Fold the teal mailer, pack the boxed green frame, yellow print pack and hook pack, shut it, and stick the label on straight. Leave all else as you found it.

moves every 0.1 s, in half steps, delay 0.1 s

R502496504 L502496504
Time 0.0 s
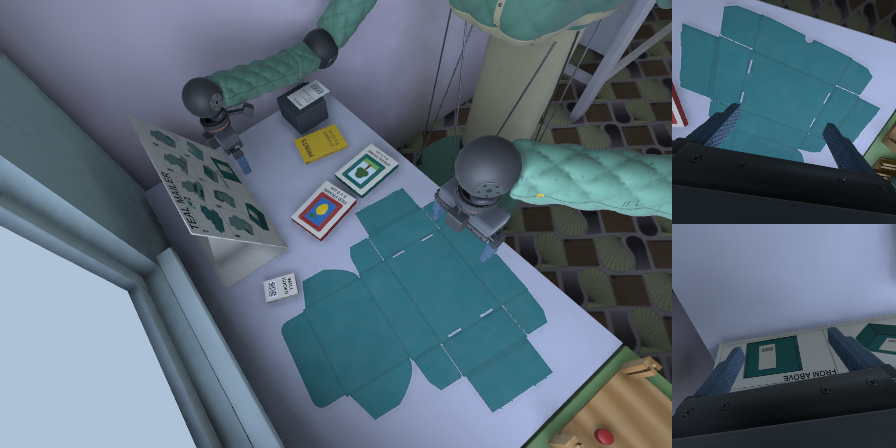C560 R407689414500600500560500420110e466680516 L540664331500600500560500420110e666621324

R501492502 L500492504
R499482503e499480489 L499482503e488494500
R499470503e500464491 L499468503e488478500
R502456504e500454491 L502456504e488466500
R502448504e496450489 L502446504e487462498
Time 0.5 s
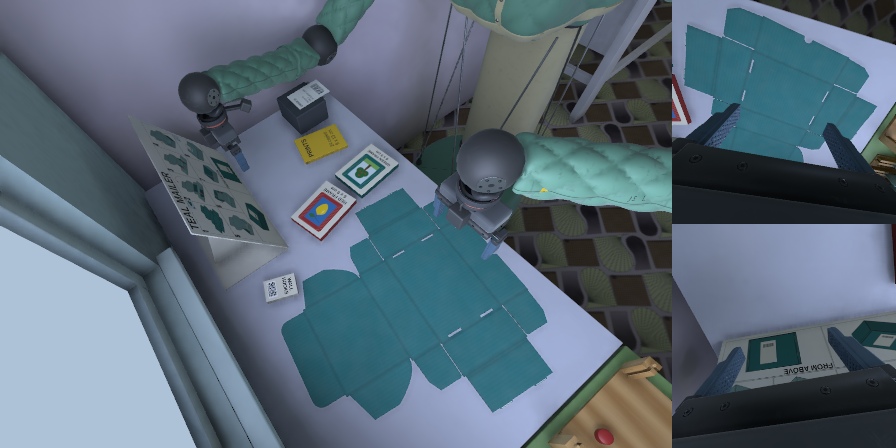C560 R406683414500600500560500420110e466674516 L540658331500600500560500420110e666615324

R501448502e496450489 L502446504e487464498
R501452502e498452488 L499452503e486468499
R499456503e499454489 L499456503e486468499
R499456503e499454489 L499456503e487466498
R502460504e499456489 L502460504e488470500
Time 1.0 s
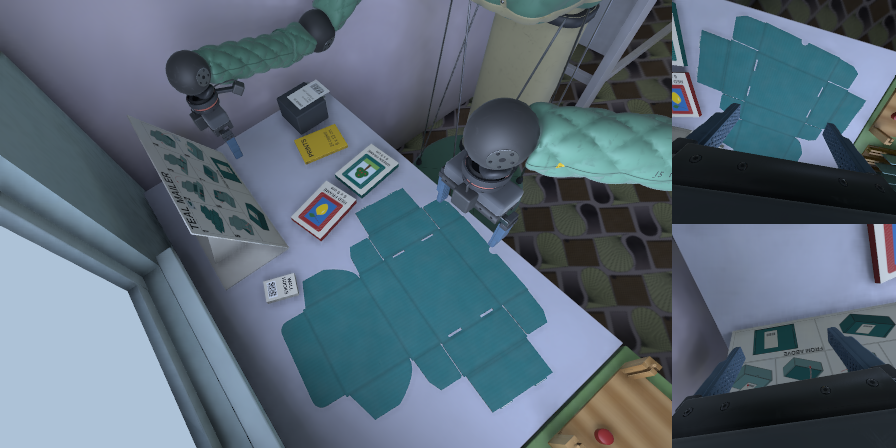C560 R406670414500600500560500420110e466662515 L540645331500600500560500420110e665603323

R502460504e500456491 L502458504e488470500
R502460504e499454489 L501458502e488468500
R500456504e499452489 L499454503e486466499
R499456503e499452489 L500454504e486466499
R501464502e499456489 L500464504e488468500
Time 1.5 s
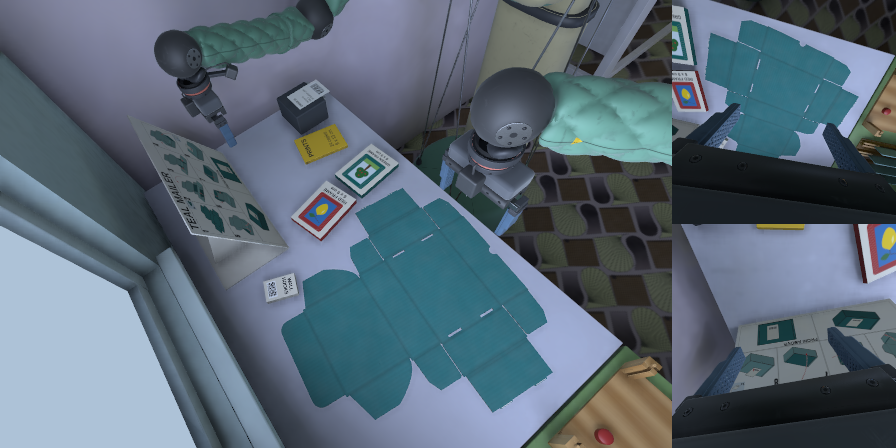C560 R406659414500600500560500420110e466651516 L540634331500600500560500420110e666592323

R502476504e501464490 L501478502e488478500
L501488502
hold
hold
hold
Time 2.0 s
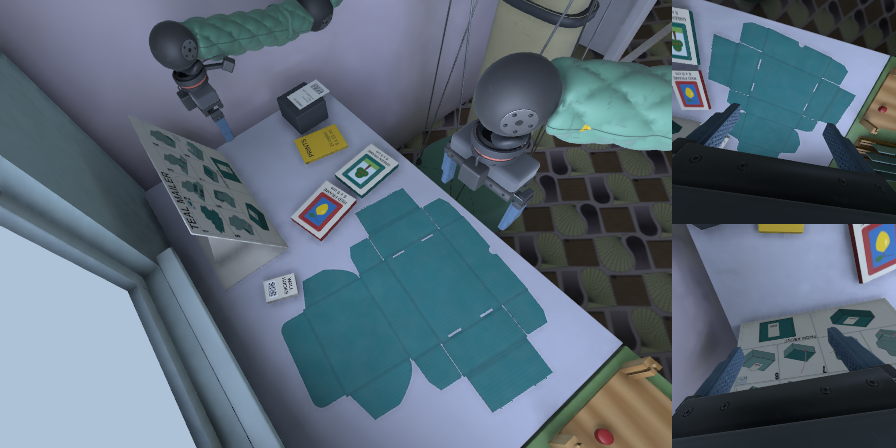C560 R407656414500600500560500420110e466647516 L540631331500600500560500420110e666588324

hold
hold
L500494504
L498496505 B500501500
L498496505 B500502500
L498496505 B500502500
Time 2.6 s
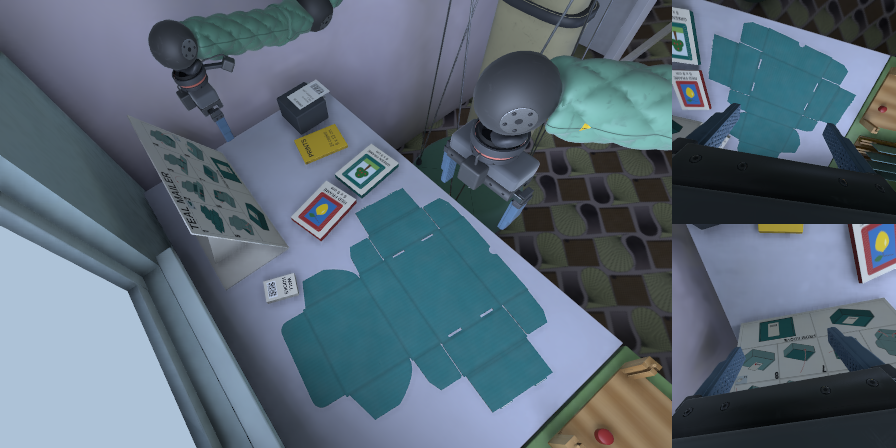C560 R407656414500600500560500420110e467647516 L540631331500600500560500420110e666589323

L498496508 B500503500
L497496511 B500504500
L496496509 B500504500
L496496509 B500504500
L495496512 B500505500
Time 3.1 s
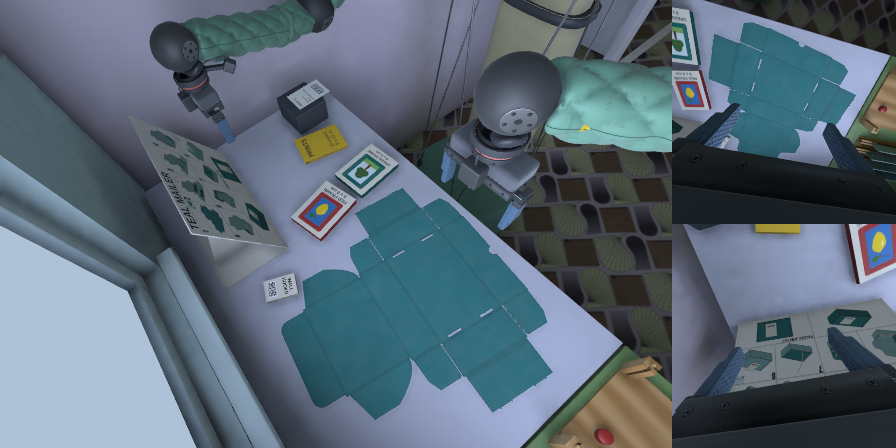C560 R408656412500600500560500420110e468647514 L540631331500600500560500420110e665589322

L493496513 B500506500
L493496513 B500506500
L493496513 B500507500
L493496516 B500507500
L491496516 B500508500
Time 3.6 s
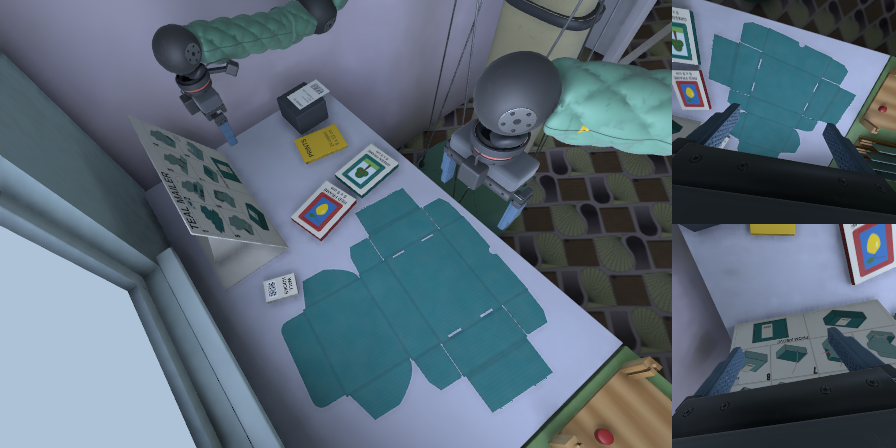C560 R410656410500600500560500420110e470647511 L540631331500600500560500420110e665591318

L489496517 B500509500
L491496516 B500509500
L491496516 B500509500
L488496520 B500510500
L487498521 B500510500
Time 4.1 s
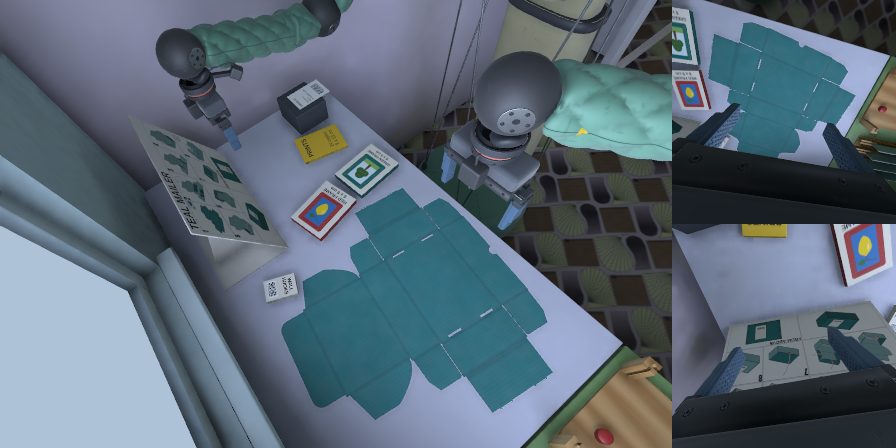C560 R413656406500600500560500420110e473647507 L540631331500600500560500420110e664593314

L487496521 B500511500
L487496523 B500511500
L487496523 B500512500
L486496524 B500512500
L486496524 B500513500
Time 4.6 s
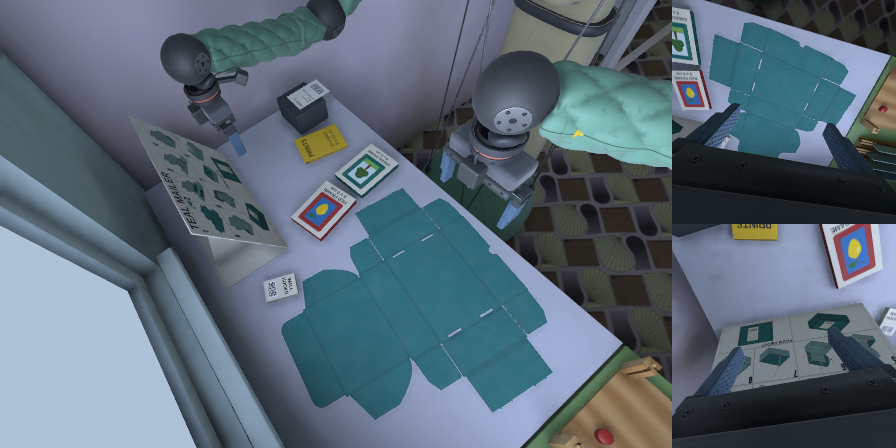C560 R416656401500600500560500420110e477647502 L540631331500600500560500420110e662595309

L486498524 B500513500
L486498524 B500513500
L483496528 B500514500
L483496528 B500514500
L483496528 B499515500
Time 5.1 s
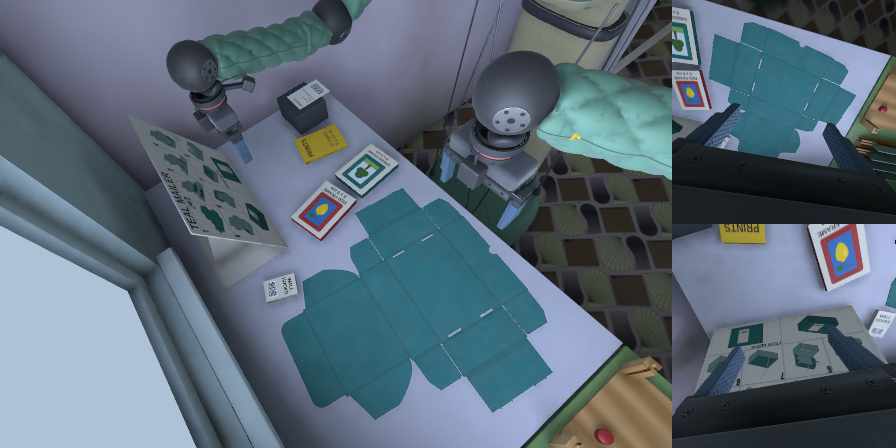C560 R421656394500600500560500420110e481647496 L540631332500600500560500420110e661598303

L483498528 B499515500
L485496527 B500515500
L481496528 B500516500
L479496528e462508501 B500516500
L480498527 B500516500
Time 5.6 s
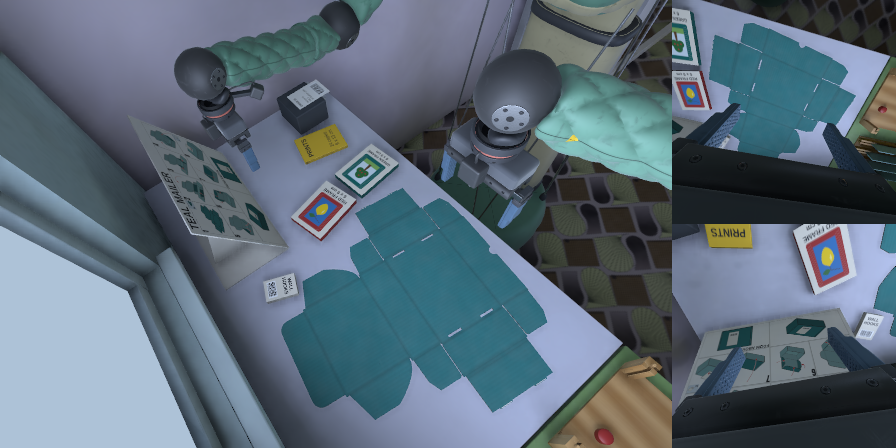C560 R426656388500600500560500420110e487647489 L540631332500600500560500420110e658600297

L481496528 B500516500
L482496530 B500516500
L481496531 B500517500
L481498531 B500517500
L481498528 B500517500
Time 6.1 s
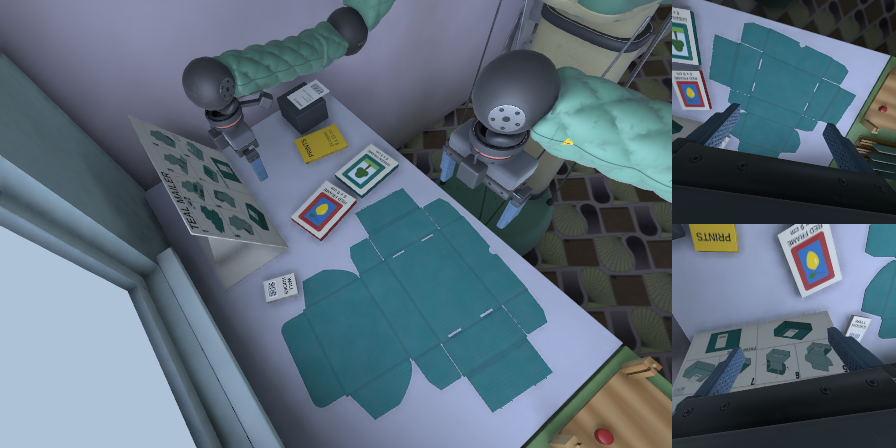C560 R432656381500600500560500420110e492648482 L540631332500600500560500420110e656603290

L481496531 B500517500
L481496531 B500517499
L479496532 B500517500
L479496532 B500518500
L482496530 B500517500
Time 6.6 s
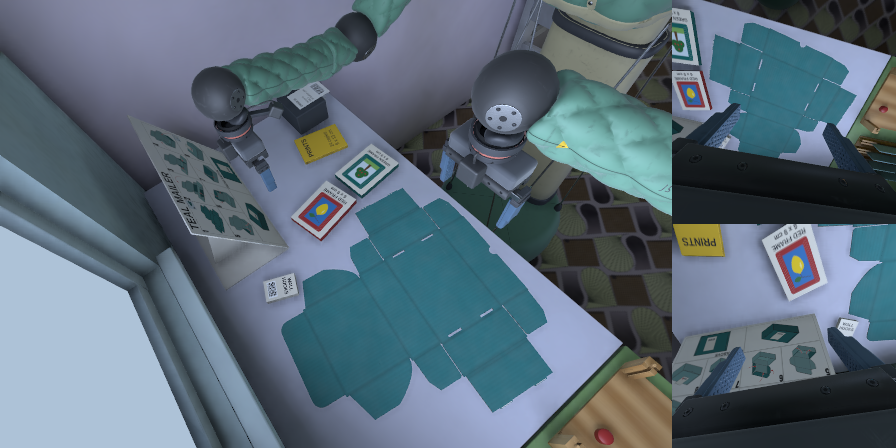C560 R437656374500600500560500420110e498648474 L539631332500600500560500420110e652606284

L481498531 B500517500
L479498532 B500518500
L481496531 B500517500
R501498502 L482496530 B500517500
L479498532 B500517500
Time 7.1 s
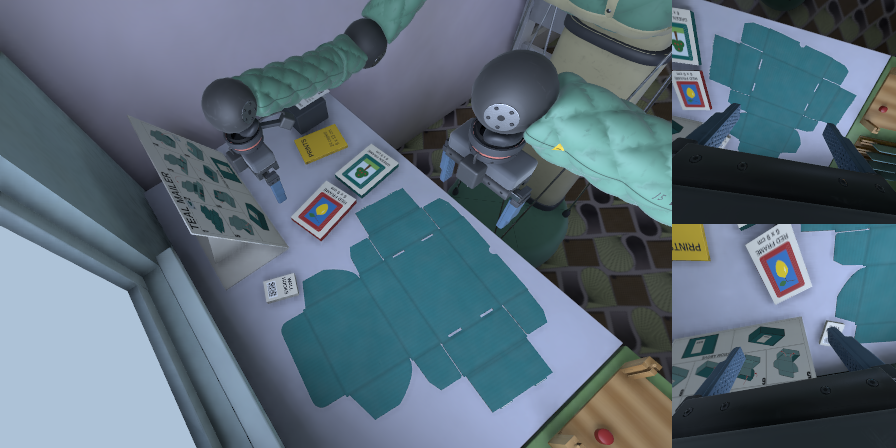C560 R443656366500600500560500420110e504648467 L540631332500600500560500420110e649608279

L481498531 B500517500
L481496531 B500517500
L481496531 B500517500
L481496531 B500517500
L481496531 B500517500
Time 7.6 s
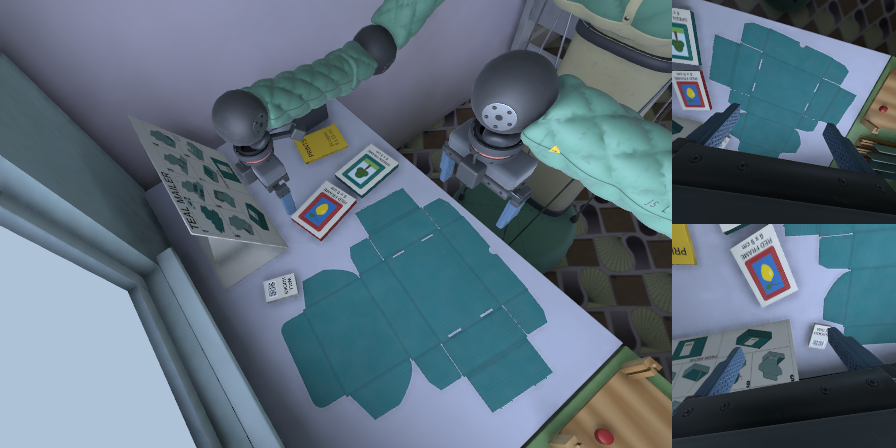C560 R449656358500600500560500420110e509648459 L539631332500600500560500420110e646610274

L481496528 B500517500
L480498529e464500513 B500517500
L481498528 B500516500
L481496528 B500516500
L482498530 B499516500
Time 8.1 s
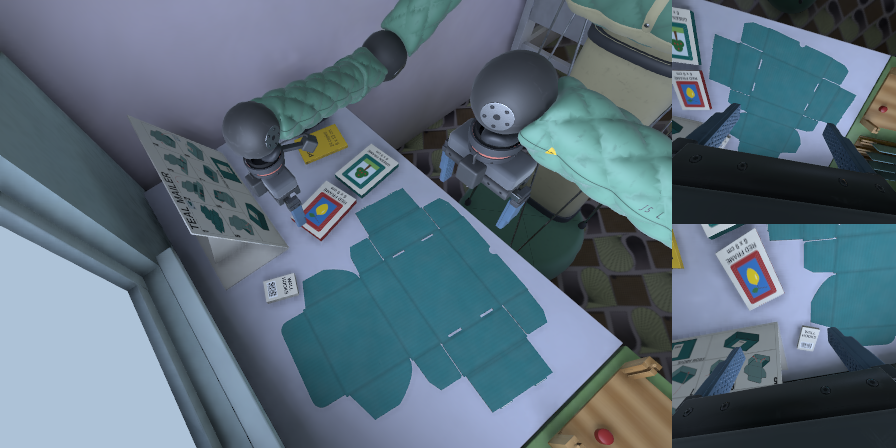C560 R454656351500600500560500420110e515647452 L539631332500600500560500420110e643611270

L483496528 B499516500
L485496527 B500515500
L484498525 B500515500
L482498526 B500514500
L483498528 B500514499
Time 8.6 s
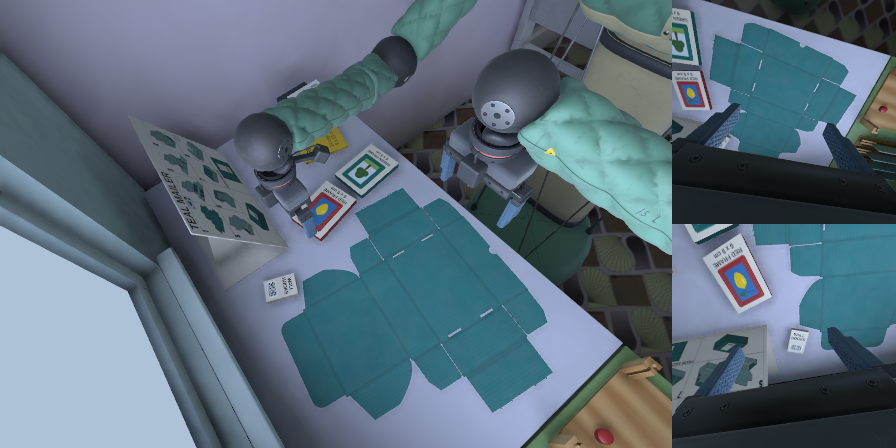C560 R459656344500600500560500420110e520647445 L540631332500600500560500420110e640612267

L485496527 B500514500
L486496524 B500514500
L487496521 B500513500
L487496521 B500513500
L487496523 B500512500
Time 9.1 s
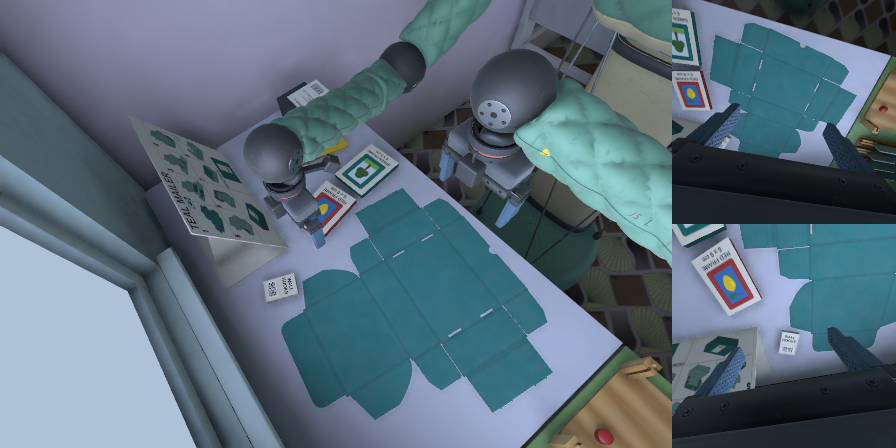C560 R464656338500600500560500420110e524647439 L539631332500600500560500420110e638613264

L488498520 B500512500
L487498521 B500511500
L488496520 B500511500
L490496519 B500510500
L492498518 B500510500
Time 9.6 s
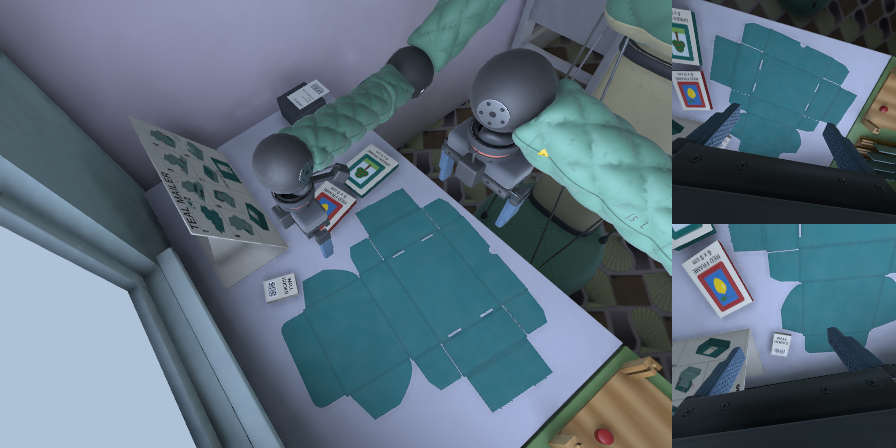C560 R467656333500600500560500420110e528647435 L539631332500600500560500420110e636614262

L491498516 B500510500
L491498516 B500509500
L492498514500498500500 B500508500
L493498516 B500508500
L494496515 B500507500
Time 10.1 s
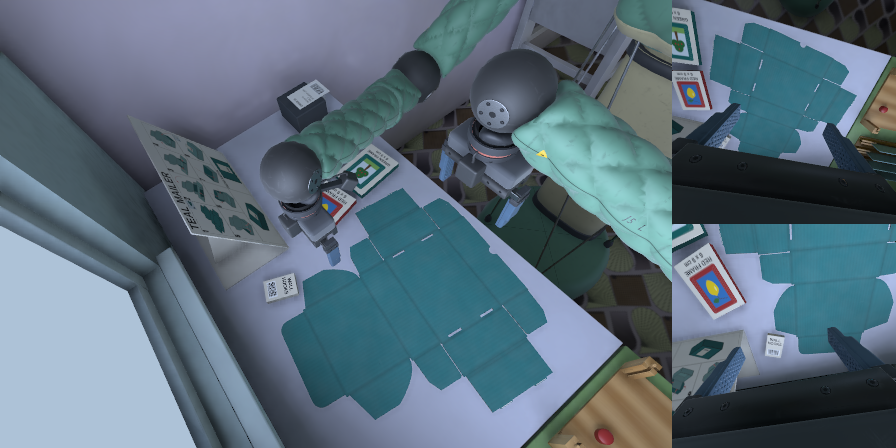C560 R471656329500600500560500420110e531647431 L539631332500600500560500420110e635614261

L495496512 B500507500
L495496512 B500506500
L496498509 B500506500
L496498509 B500505500
L498496508 B500504499
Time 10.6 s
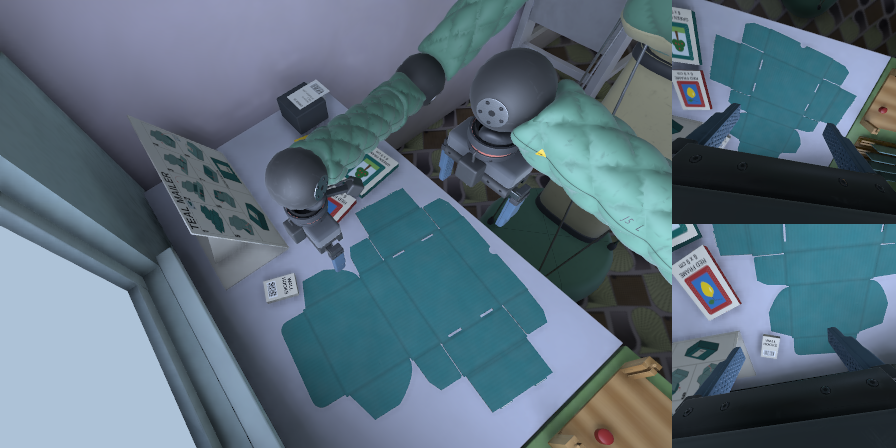C560 R473656327500600500560500420110e533647428 L539631332501600500560500420110e635614260

L498496508 B500504500
L498498508 B500504500
L498498505 B500503500
hold
L501496502 B500501500
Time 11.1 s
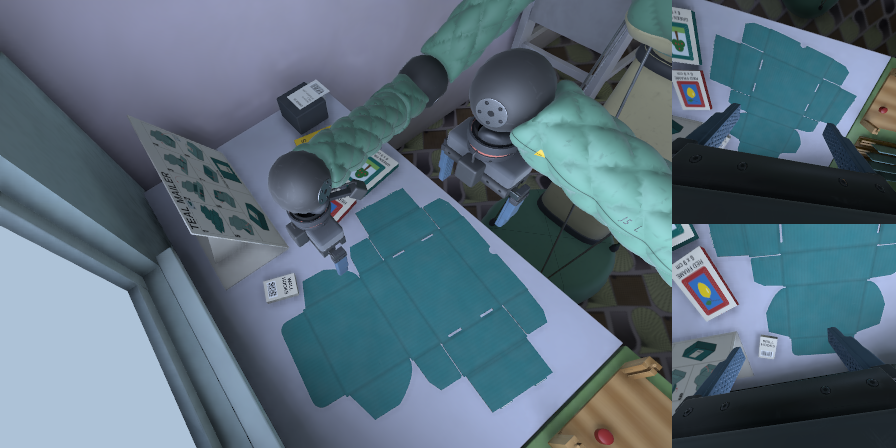C560 R474656325500600500560500420110e534647427 L539631332500600500560500420110e634614260

L500496504
B500501500
hold
hold
hold
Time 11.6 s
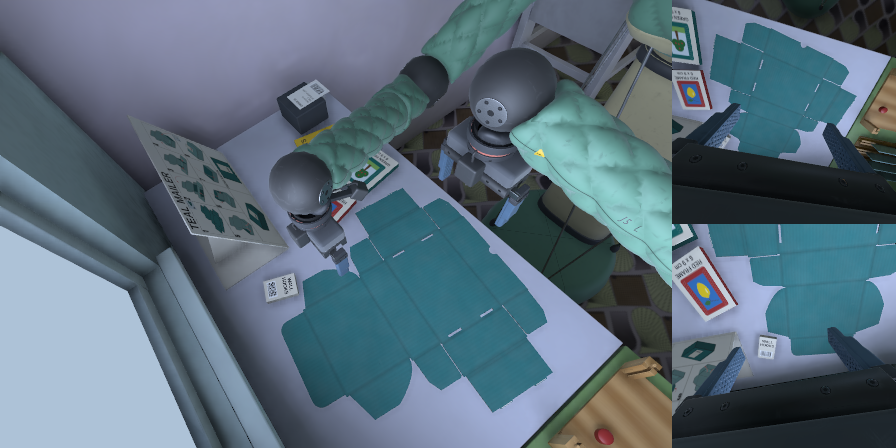C560 R474656325500600500560500420110e534647426 L539631332500600500560500420110e634614260

L503498501
hold
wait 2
R524508514501488502460e485492527 L501518490500514504470e513484482
R549520530499474503460e471488571 L499540478502532508500e527470467
R568532545499460503460e458478606 L498558467503548510500e541484466
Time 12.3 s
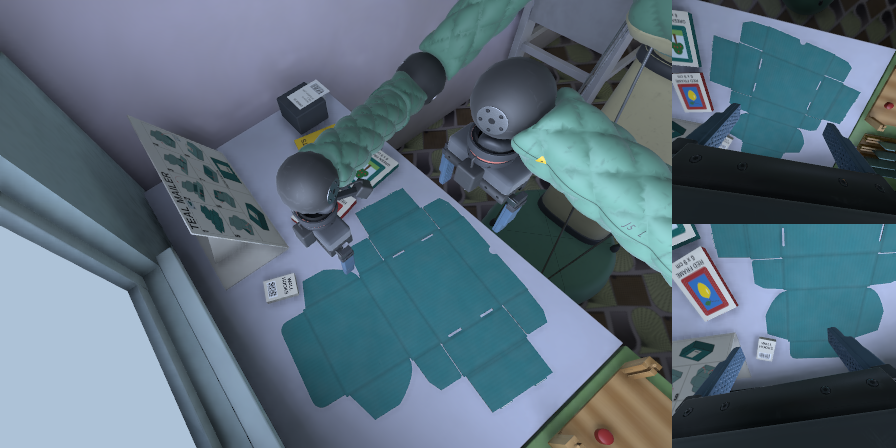C560 R479659328499600500567501426102e532647435 L539636330498600501551502414104e637611256

R585540556500450504460e445460624 L497574461503558514500e551506472
R593546561502448504460e451454618 L495582462503562514500
R595548560501448502500e479476594 L492582465503564514500
R594546551500448500500e504502569 L488580470504564516500e541540500
R599548544501448502500e514512554 L487584473504564516500
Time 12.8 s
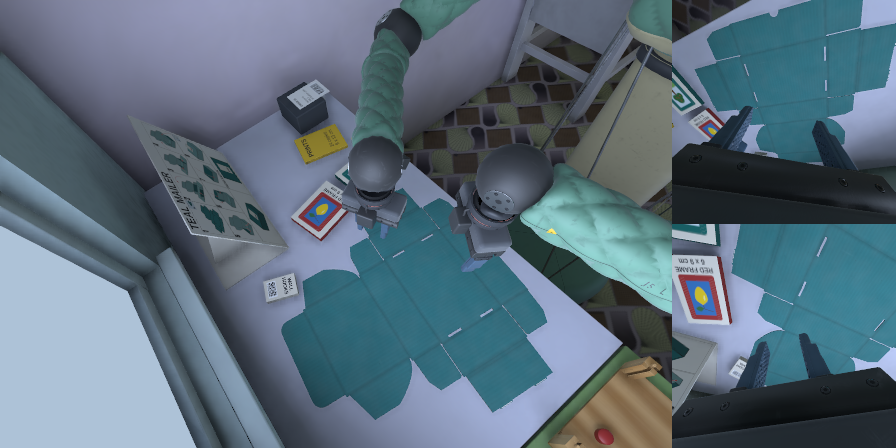C560 R503671343495600500594505466040e523641466 L536658320487599509493508401080e651616251

R603544530501452502500 L486582478504562516500
R607544516501456502500 L483580482502562517500
R610544508501458502500 L481586486501564515500
R611542503501458502500 L479584487503564514500
R610540501502460504500 L480582488504564516500
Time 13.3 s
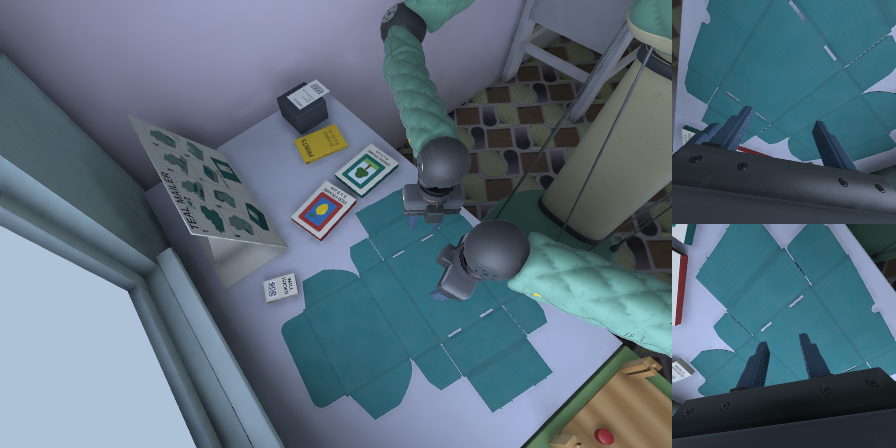C560 R532684348492600498599508509040e528645474 L530683315483596522436506423080e656622253

R610540501501460502500 L483580489503560514500
R613542502501460502500 L487580493502548512500
R606542501499462503500 L491574496500532509500
R587548500499468503500 L496562497500518504500
R560554501501478502500 L502546499e489516517
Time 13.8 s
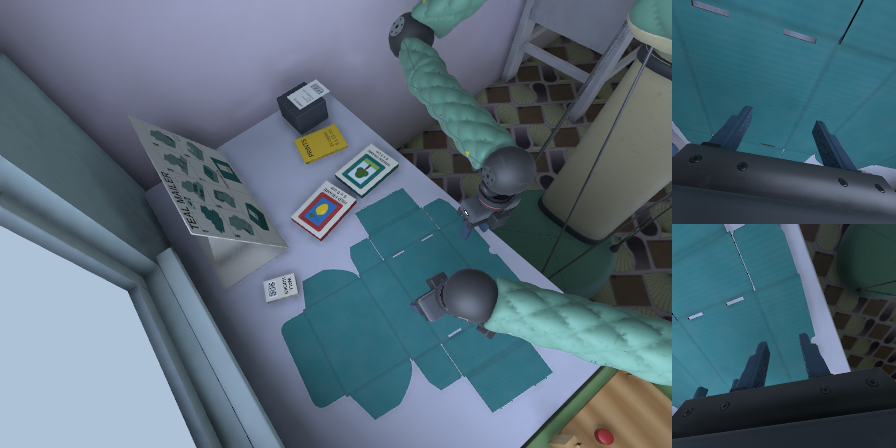C560 R559697348490599495590511543040e534651473 L527704313485594531412501453080e654629258

R530550501 L503534501e491512512
R510538501 L504526503
R501518502 L506522506
L508528507
R500500500 L509530509
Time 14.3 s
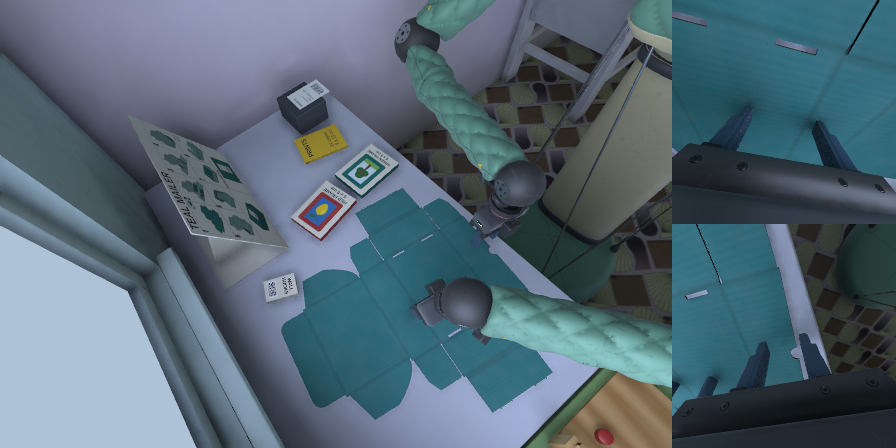C560 R563705349490599495588511546040e536654473 L527709313484594531412500453080e654630259

hold
hold
hold
hold
hold
R501494502
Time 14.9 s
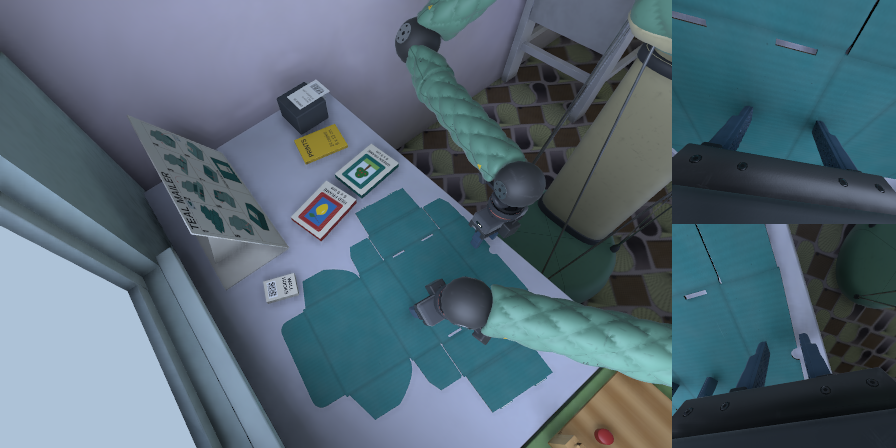C560 R563706348491599495588511546040e536654472 L527709313484594531412500453080e654630259

hold
hold
hold
R500510500
R497522499
R496520500
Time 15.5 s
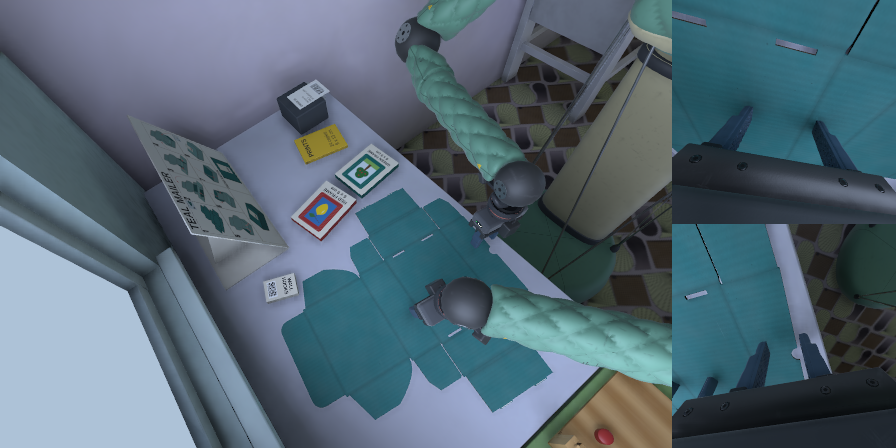C560 R563707348491599495588511546040e537654473 L527709313484594531412500453080e654630259

R493510499
R484502493
R480498488
R483494489
R484490491 L509530509
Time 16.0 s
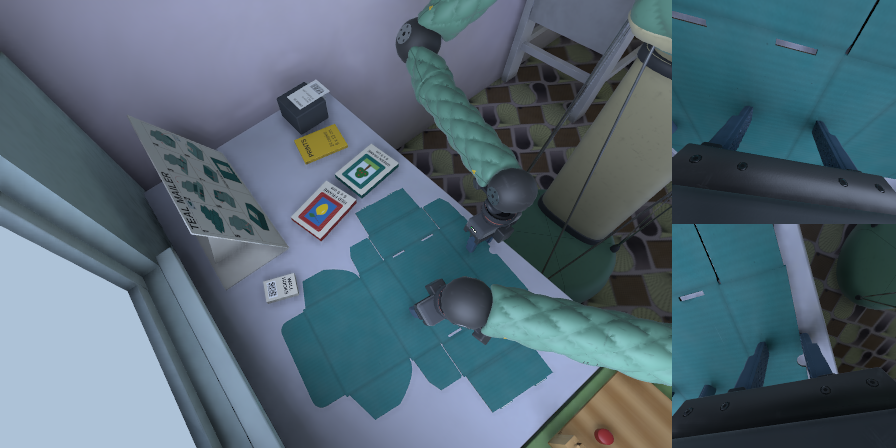C560 R561710348492600496588509547043e536654472 L527709313484594530412500453080e653630259

R486486492
R486480492
R485476490 L509530509500500500500
R485472490
R482468487
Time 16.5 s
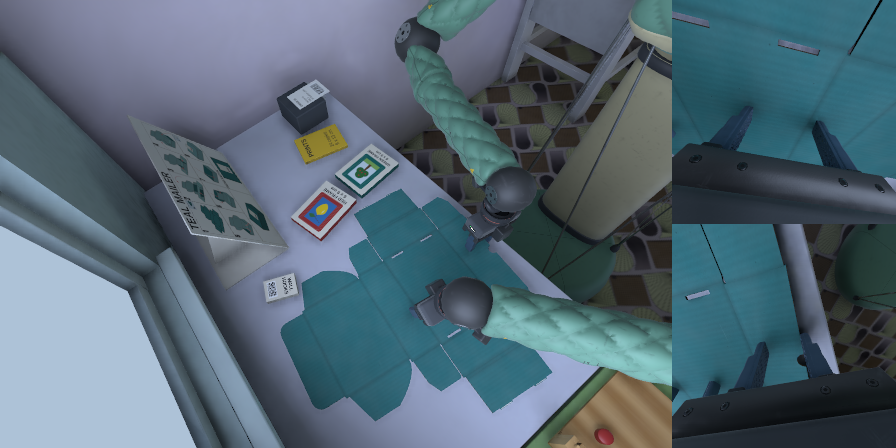C560 R559706347492600496588509547040e535653471 L527709313484594531412500453080e654630259

R489466492
R484462493498500501500
R478462489
R469464485
R463468482
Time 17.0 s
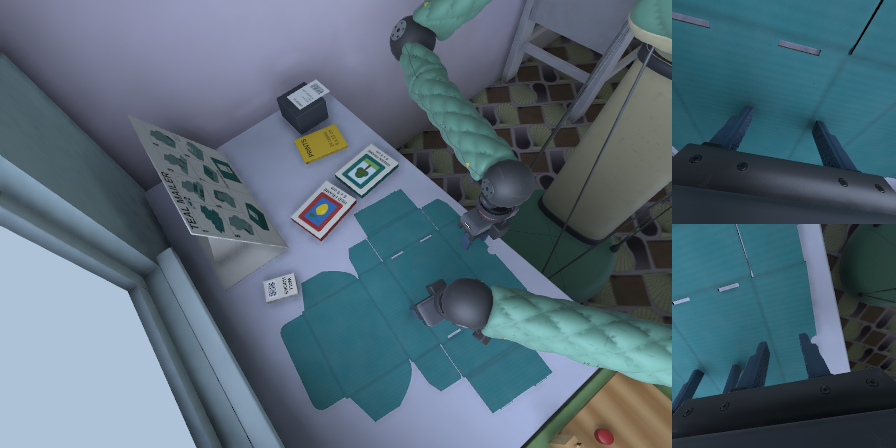C560 R554697343491599495588510546040e531649468 L527709313484594531412500453080e654630259

R456478478
R452486474e482480476
R451496472
R449508473
R452522476
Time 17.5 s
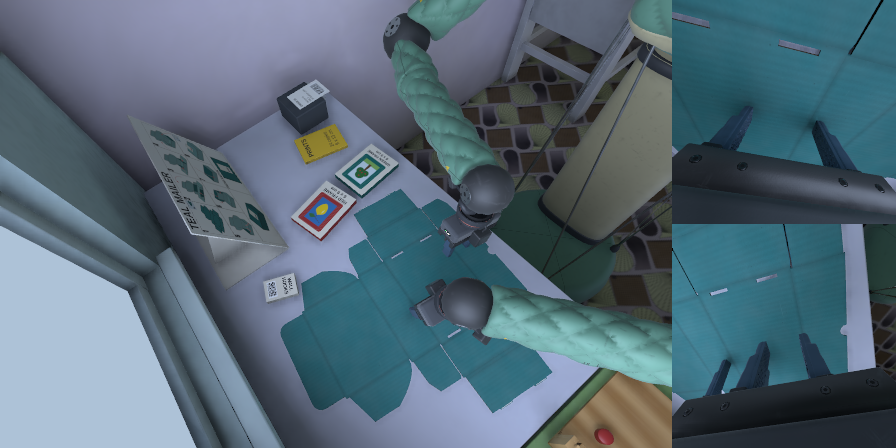C560 R541693337491599495588510546040e527645463 L527709313484594531412500453080e654630259

R459534479
R472540486
R482540492
R488534495
R494524497
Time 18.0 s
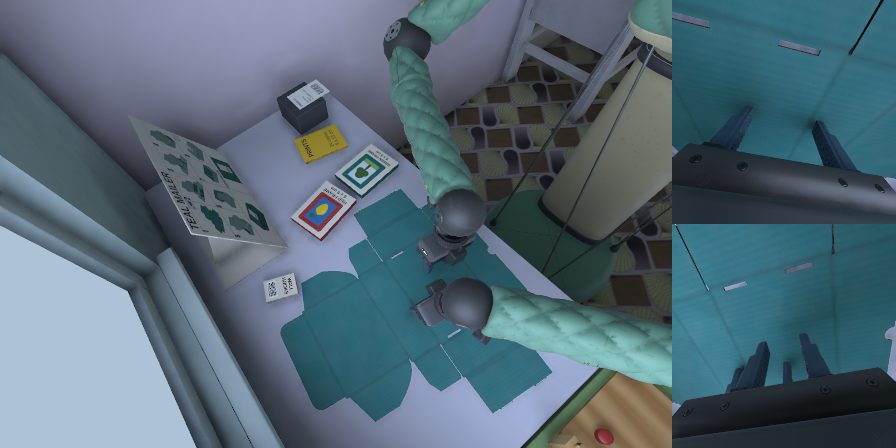C560 R532704332491599495588510546040e528646460 L527709313484594531412500453080e654630259

R497514499
hold
R505482502
R512462505
R520448512
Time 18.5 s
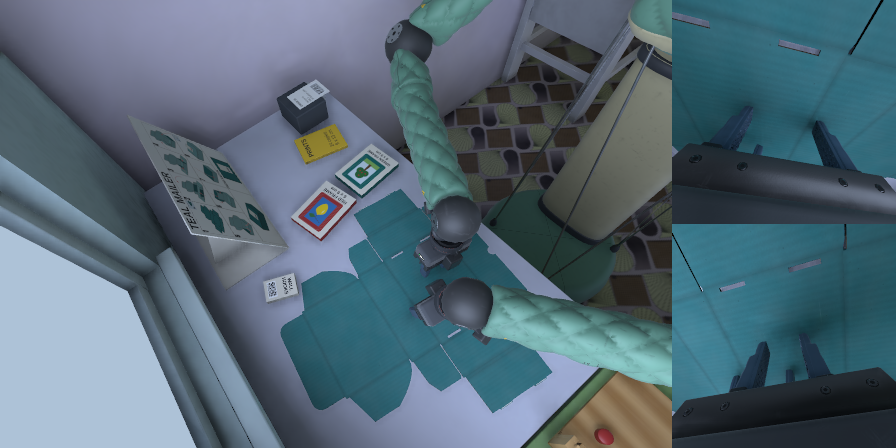C560 R532704332491599495588511546040e528646461 L527709313484594531412500453080e654630259

R531444519500500500510
R546438530
R555436543501500497500
R556456565503500494500
R553480587507500492500
